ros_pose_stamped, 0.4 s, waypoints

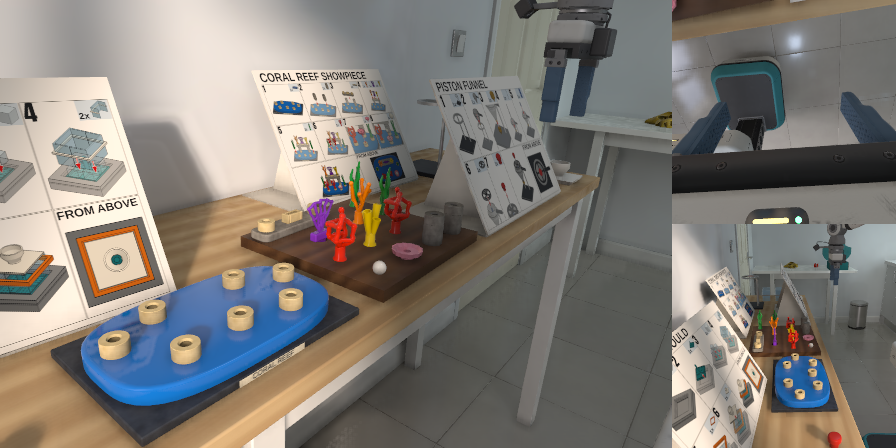R 409 -269 1087, 0 0 -100, 0 -100 0, 110. Base. Camera 154 496 1161, 64 -69 -34, -73 -69 4
pose: {position: {x: 0.4087, y: -0.2691, z: 1.0870}, orientation: {x: 1.000, y: 0.000, z: -0.001, w: 0.000}}
gripper: {position: 0.1100}
base: {forward: 0.0000, left: 0.0000, turn_left: 0.000}

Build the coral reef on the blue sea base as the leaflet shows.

pose: {position: {x: 0.4058, y: -0.2718, z: 1.0870}, orientation: {x: 1.000, y: 0.000, z: 0.000, w: 0.000}}
base: {forward: 0.0205, left: -0.0032, turn_left: 0.062}
